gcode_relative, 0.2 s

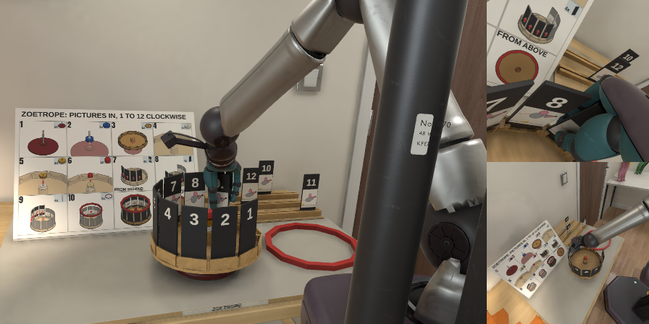R 521 306 108, 6 -3 -100, 100 -7 6, 1, tips 15 38 124, 21 54 126, 5 53 125, -13 50 122, -28 50 109. Base. Camera -407 314 460, 96 -7 -26, -5 -100 8

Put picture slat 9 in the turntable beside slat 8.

G91 G1 X0.2 Y10.9 Z0.0 A-0.1 B0.0 C6.4 S0.0
